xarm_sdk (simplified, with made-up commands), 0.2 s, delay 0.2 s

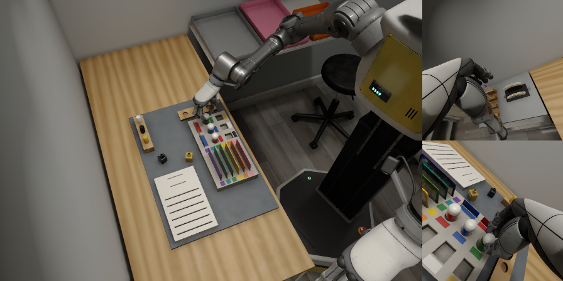R 425 -510 90, 1 3 -100, 100 -2 1, 19, tips 15 31 135, 26 66 136, 6 67 135, -11 47 60. L 647 223 557, 0 0 -100, -100 0 0, 104, tips 9 10 133, 25 -112 135, 7 -113 135, -11 -113 131. Base. Camera 920 199 1156, -34 -46 -82, -81 59 0
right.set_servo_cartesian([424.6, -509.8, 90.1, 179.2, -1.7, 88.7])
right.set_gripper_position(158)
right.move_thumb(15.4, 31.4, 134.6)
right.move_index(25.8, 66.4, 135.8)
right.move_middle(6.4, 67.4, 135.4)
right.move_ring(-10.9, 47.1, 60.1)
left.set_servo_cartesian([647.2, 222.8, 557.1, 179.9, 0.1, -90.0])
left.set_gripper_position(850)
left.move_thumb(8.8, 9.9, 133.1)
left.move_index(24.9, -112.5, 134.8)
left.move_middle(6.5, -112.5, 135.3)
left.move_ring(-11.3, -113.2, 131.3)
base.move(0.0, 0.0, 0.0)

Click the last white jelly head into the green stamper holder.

right.set_servo_cartesian([423.4, -510.1, 87.8, 179.3, -1.7, 88.7])
right.set_gripper_position(25)
right.move_thumb(18.4, 65.5, 120.4)
right.move_index(22.8, 48.4, 128.8)
right.move_middle(6.3, 52.4, 128.4)
right.move_ring(-10.9, 46.1, 62.1)
left.set_servo_cartesian([647.5, 222.4, 557.0, 179.9, 0.0, -90.0])
